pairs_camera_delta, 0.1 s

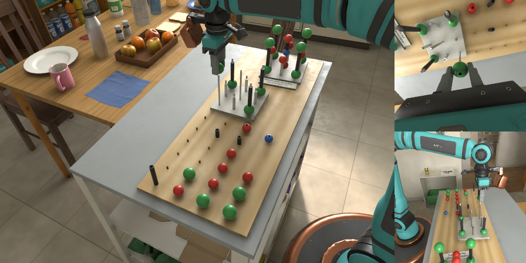R 67 -202 939, 7 72 69, -48 64 -61, 34. Camera 689, -7 -72 -69

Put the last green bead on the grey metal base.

position x=+1 y=+4 z=+4 grip=-10
